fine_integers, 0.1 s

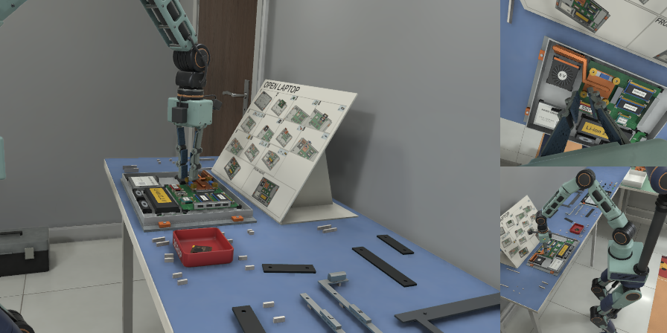R 520 -70 44, 1 0 -100, 32 -95 0, 21. Base. Camera -89 -987 329, 65 73 -23, 76 -65 7
51955,-6973,4450,-31005,-5045,-131,2052,0,0,0

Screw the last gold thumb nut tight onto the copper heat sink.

51955,-6972,4450,-28910,-12416,-47,2055,-6,-9,0
